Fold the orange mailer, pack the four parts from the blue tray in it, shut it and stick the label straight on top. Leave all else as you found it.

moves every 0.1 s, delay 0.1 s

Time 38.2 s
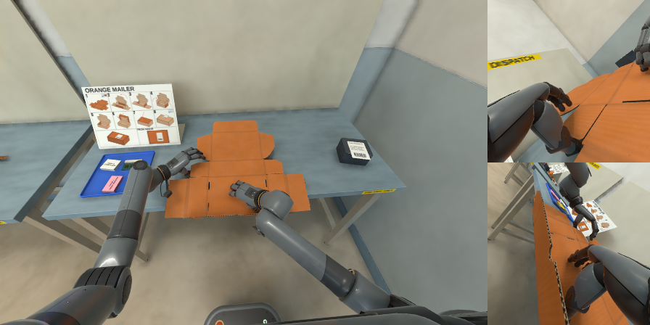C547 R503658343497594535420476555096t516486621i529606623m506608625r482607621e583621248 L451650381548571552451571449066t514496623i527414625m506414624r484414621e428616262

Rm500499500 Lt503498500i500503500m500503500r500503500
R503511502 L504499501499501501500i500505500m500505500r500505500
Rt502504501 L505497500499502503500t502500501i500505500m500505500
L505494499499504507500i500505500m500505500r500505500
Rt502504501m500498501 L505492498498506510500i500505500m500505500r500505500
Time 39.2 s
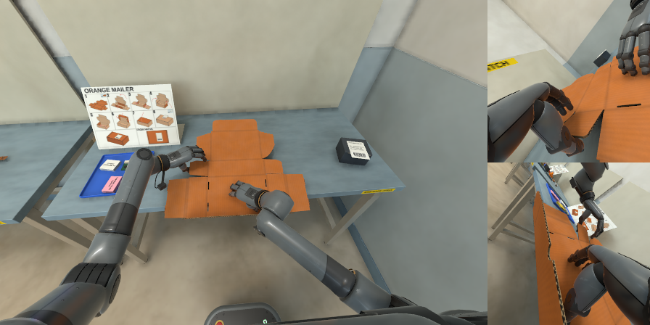C547 R503659342496593535419476554096t517487621i529606623m506610624r482607621e583621248 L453643378537583542428554457054t516496623i526426625m506426624r485425621e422614264

R501510504494500499500t502506502m500493502 L507498501496509512500i500505500m500505500r500505500
R501510504491500499500 L508500502494510512500i500505500m500505500r500505500
R502510504490500499500t501506501m500493502 L508502503493510512500i500505500m500505500r500505500
R502510503488500498500m500493502 L508505505492510511500i500505500m500505500r500505500
R502510503487500498500t501505501m500492502 L507507505490510511500i500505500m500505500r500505500
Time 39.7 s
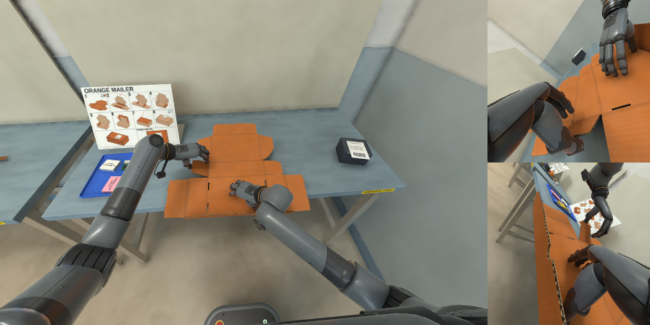C547 R502658343496596527419481556096t517487621i529606623m506609624r482607621e584620252 L457642377523593529411532467046t516496623i525433625m506434624r486433621e419607272

R501510503487500498500 L507507505490509510500i500505500m500505500r500505500
R501510502488500499500m500490502 L508506505490509510500i500505500m500505500r500505500
R501510501490500499500 L508506505490509509500i500505500m500505500r500505500
R502510501492500499500m500490502 L508504504492508508500i500505500m500505500r500506500
R502510500494500499500m500489502 L506503503494506507500i499505500m500505500r501506500
